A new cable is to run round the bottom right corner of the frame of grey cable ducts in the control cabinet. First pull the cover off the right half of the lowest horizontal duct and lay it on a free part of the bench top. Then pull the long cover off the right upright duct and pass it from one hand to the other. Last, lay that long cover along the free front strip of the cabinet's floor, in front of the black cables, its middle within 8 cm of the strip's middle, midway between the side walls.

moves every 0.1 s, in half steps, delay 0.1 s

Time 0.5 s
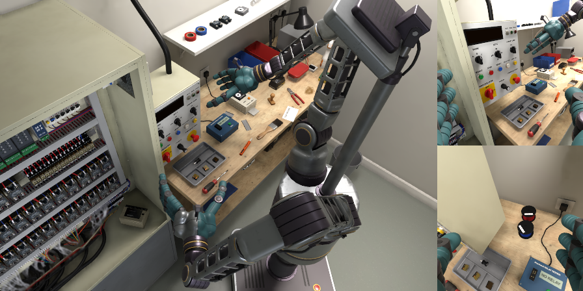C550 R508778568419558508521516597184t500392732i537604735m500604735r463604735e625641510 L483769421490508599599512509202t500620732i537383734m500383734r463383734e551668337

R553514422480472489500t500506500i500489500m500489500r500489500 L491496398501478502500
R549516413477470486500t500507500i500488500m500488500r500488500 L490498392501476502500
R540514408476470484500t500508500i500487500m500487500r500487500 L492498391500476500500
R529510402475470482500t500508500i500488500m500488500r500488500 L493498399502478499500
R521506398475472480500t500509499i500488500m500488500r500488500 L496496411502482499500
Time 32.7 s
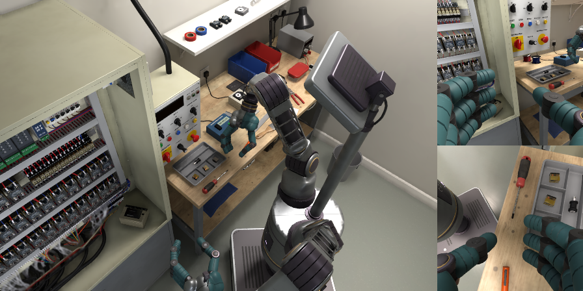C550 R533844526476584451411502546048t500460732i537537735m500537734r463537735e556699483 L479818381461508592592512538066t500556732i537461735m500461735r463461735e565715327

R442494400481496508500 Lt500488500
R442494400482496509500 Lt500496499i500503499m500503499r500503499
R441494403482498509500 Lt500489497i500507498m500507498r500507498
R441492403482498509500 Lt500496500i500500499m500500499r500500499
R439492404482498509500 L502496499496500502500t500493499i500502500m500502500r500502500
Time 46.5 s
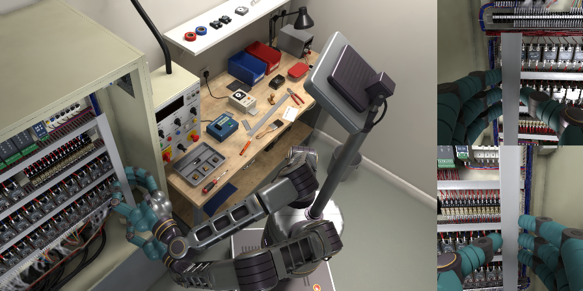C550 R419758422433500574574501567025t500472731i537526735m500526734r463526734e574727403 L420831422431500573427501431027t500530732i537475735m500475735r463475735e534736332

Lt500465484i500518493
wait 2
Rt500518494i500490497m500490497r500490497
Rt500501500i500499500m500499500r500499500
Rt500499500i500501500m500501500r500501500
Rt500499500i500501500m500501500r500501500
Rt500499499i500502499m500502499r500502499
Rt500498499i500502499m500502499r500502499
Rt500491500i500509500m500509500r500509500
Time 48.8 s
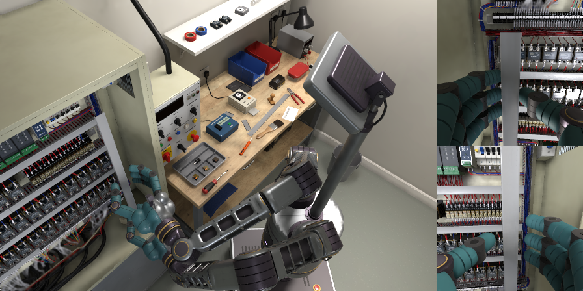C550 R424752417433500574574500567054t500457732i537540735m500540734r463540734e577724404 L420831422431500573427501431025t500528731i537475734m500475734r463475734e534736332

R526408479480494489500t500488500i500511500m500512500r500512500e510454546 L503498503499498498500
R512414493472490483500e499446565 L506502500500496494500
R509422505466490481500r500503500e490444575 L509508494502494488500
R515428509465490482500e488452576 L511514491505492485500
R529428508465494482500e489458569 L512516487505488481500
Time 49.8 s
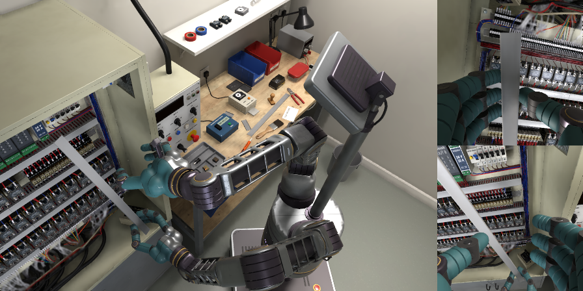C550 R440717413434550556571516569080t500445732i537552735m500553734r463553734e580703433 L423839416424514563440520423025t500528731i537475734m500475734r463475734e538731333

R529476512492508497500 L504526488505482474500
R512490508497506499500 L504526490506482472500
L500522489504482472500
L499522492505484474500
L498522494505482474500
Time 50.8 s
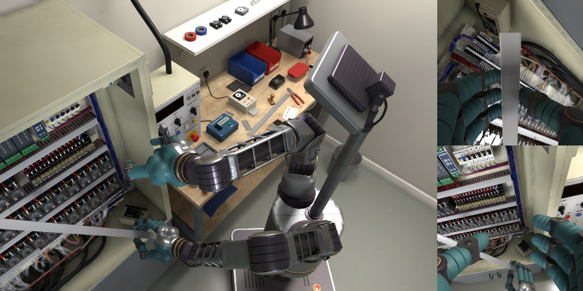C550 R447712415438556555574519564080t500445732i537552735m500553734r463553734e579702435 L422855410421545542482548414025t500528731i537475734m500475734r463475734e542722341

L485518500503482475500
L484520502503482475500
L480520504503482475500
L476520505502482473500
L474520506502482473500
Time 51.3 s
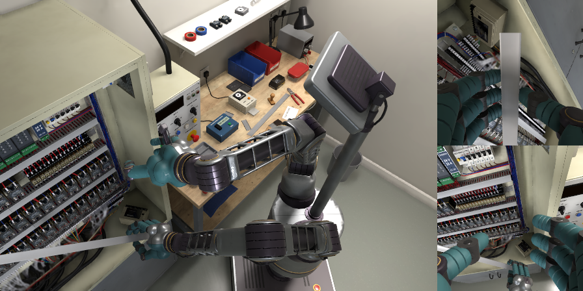C550 R447712415438556555574519564080t500445732i537552735m500553734r463553734e579702435 L417862410428561532507553416025t500528731i537475734m500475734r463475734e540720349

L473518507502484473500
L471518508500484474500t500467485r500519493
L469520508500484474500
L467518514498484475500
L466520512498486475500
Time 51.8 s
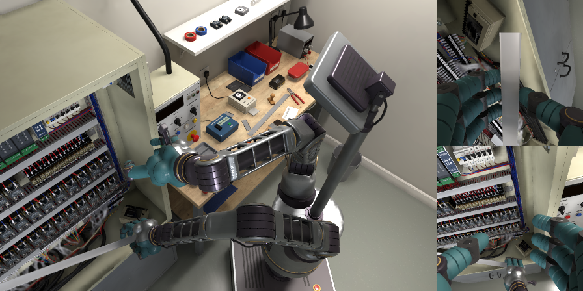C550 R447712414438556555574519564080t500445732i537552735m500553734r463553734e580702435 L410869411441577525532551420025t500528731i537475734m500475734r463475734e534721363

L463516515496486474500
L463518515496484474500
L462516522497484476500
L461518520495486476500
L459514521495486476500
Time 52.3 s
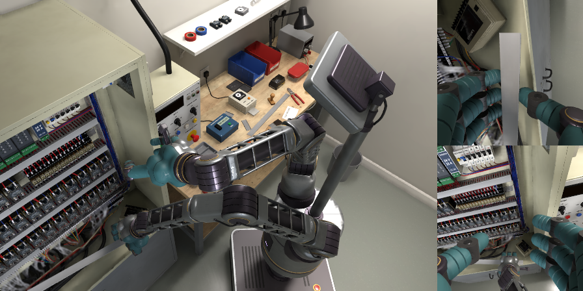C550 R446712415438556555574519564080t500445732i537552735m500553734r463553734e580702435 L401875414461590519554539425025t500528731i537475734m500475734r463475734e523728382

L459512526495486476500
L457514528495486476500
L459518532493486477500
L467526524492490480500
L481540516491496484500
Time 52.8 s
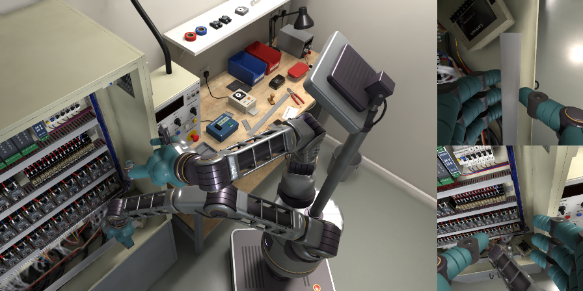C550 R446712415438556555574519564080t500445732i537552735m500553734r463553734e580702435 L391880420483598512570520431025t500528731i537475734m500475734r463475734e508750397

R505496502 L493544505494498490500
L498538501495500493500
L501522497497500497500
hold
L500498500
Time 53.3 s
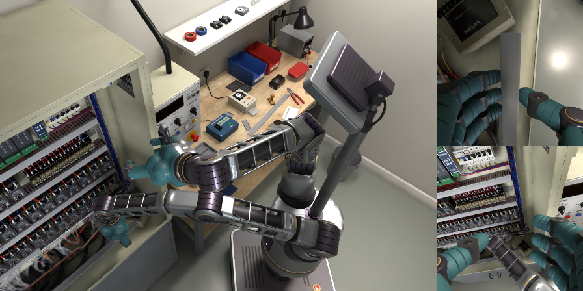C550 R447712415438556555574519564080t500445732i537552735m500553734r463553734e580702435 L389889422496600506573508432025t500528731i537476734m500475734r463475734e500772403

hold
hold
L503508501
L502520499
L502534499
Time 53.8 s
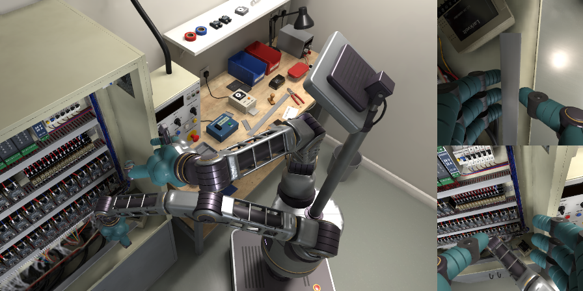C550 R447712415438556555574519564080t500445732i537552735m500553734r463553734e580702435 L389890422495600506573508432025t500528731i537475734m500475734r463475734e500772403

L500540500
L500544500
L498542501
L501536502
L501528502502500504500
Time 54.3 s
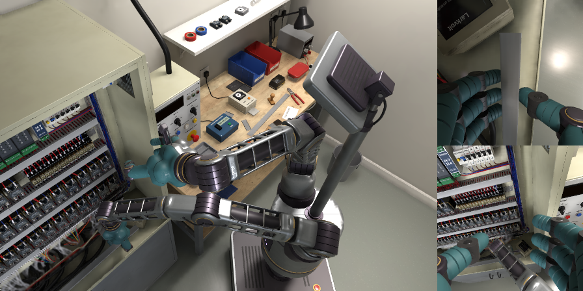C550 R447712415438556555574519564080t500445732i537552735m500553734r463553734e580702435 L388901422495600506573508432025t500528731i537475734m500475734r463475734e498779403

L503520501
L502516499e497518508
L503514501e496522510
L501514502
L501514502
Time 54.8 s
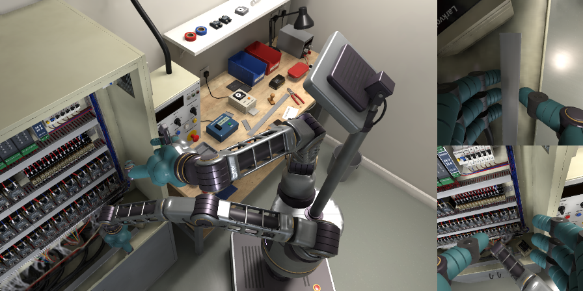C550 R447712415438556555574519564080t500445732i537552735m500553734r463553734e580702435 L388908422494600507573509432025t500528731i537475734m500475734r463475734e497782403

L503512501
L503506501
Lt500475490i500513496m500514495r500515494
Lt500492498i500505499m500505499r500505499
Lt500504501i500497501m500497501r500497501
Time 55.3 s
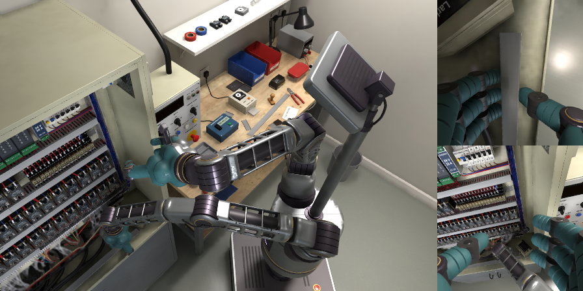C550 R447712415438556555574519564080t500445732i537552735m500553734r463553734e580702435 L388911422494600507573509432018t500524729i537478733m500478733r463477734e497784403

Lt500518506i500487503m500486503r500487503
Lt500515504i500489502m500489502r500489502
Lt500509501i500492500m500492500r500493500
Lt500507501m500496500r500496500
Lt500506501
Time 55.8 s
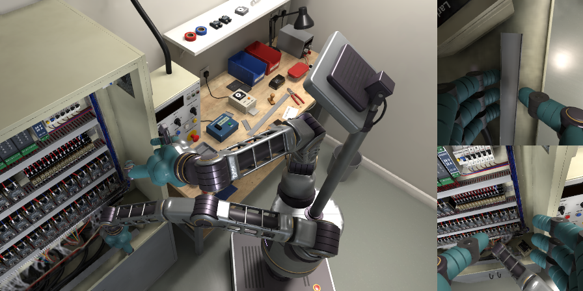C550 R447712415438556555574519564080t500445732i537552735m500553734r463553734e580702435 L388911422494600507573509432032t500530730i537471734m500470734r463470735e497783403

Lt500506501i500499500
hold
hold
hold
L504482500
L506462498
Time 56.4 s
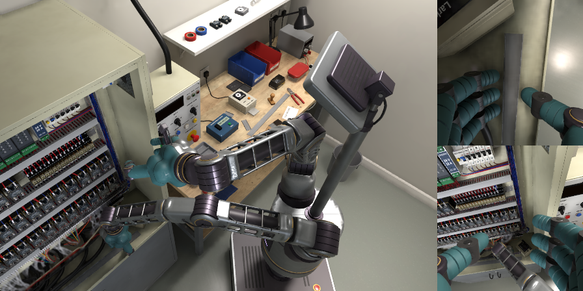C550 R447712415438556555574519564080t500445732i537552735m500553734r463553734e580702435 L388911422494600507573509432038t500535731i537469734m500469734r463468734e497783404

L509434496t500500501m500499500r500499500
L514416492502502504500t500503500i500495500m500495500r500495500
L524418486507502508500t500508500i500489501m500489500r500490500e525408488
L536430477511500511500t500514500i500484501m500485500r500485500e537394485
L544440469513500512500t500517500i500483500m500483500r500483500e544394480
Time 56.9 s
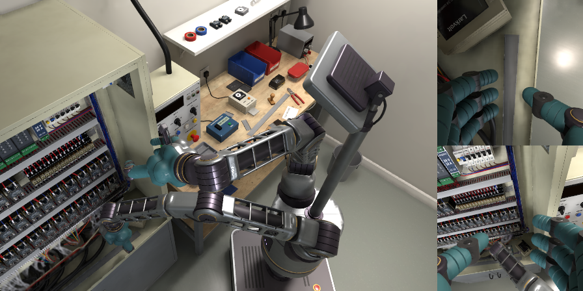C550 R447712415438556555575519564080t500445732i537552735m500553734r463553734e580702435 L390896420490599509572513432048t500539731i537464734m500463734r463463735e502766402

L550446464515500516500t500517500i500484500m500484500r500484500e549394467
L554450458518500518500i500489500e552400453
L564454455522500521500e556408436
L568450451524500523500e561416412
L572450449524500523500e563428390
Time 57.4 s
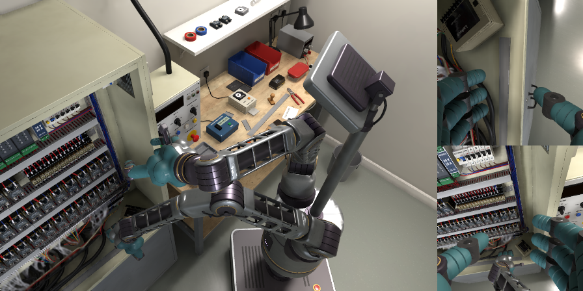C550 R447712415438556555575519564080t500445732i537552735m500553734r463553734e580702435 L402883411473593524568536436088t500559731i537443735m500443734r463443735e517736391

L568452449524500523500e561444378
L565454454524502521500e556462378
L560458456523502519500e553476386
L556460462523502519500e549486402
L544466469519502514500e537494427
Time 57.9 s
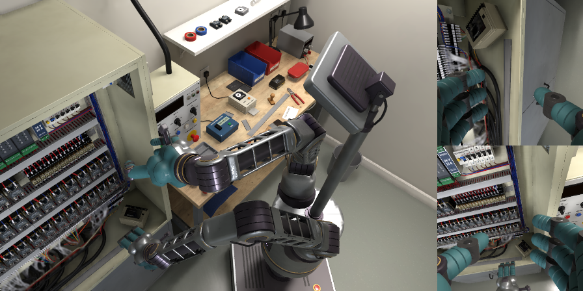C550 R447712414438556555574519564080t500445732i537552735m500553734r463553734e580702435 L419872399454579540557561445089t500560731i537442735m500443734r463443735e535720360

L528474480513502512500e523500450
L514486492e505506474
hold
hold
hold
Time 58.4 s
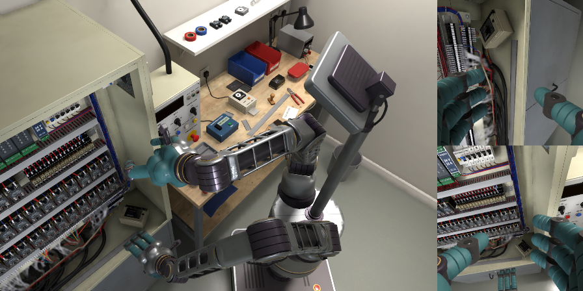C550 R447712414438556555574519564080t500445732i537552735m500553734r463553734e580702435 L425867394447570547551571451089t500560731i537442735m500443734r463443735e542718348

hold
hold
hold
hold
hold
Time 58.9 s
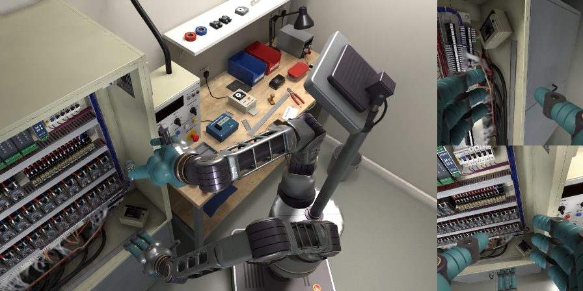C550 R447712414438556555574519564080t500445732i537552735m500553734r463553734e580702435 L425867394448571548551571451089t500560731i537442735m500443734r463443735e542718348

hold
hold
hold
hold
hold
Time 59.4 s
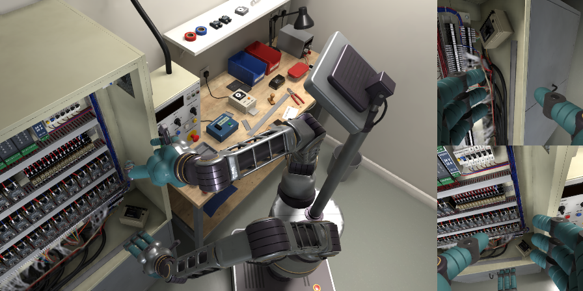C550 R447712414438556555574519564080t500445732i537552735m500553734r463553734e580702435 L425867394448571548551571451089t500560731i537442735m500443734r463443735e542718348

done
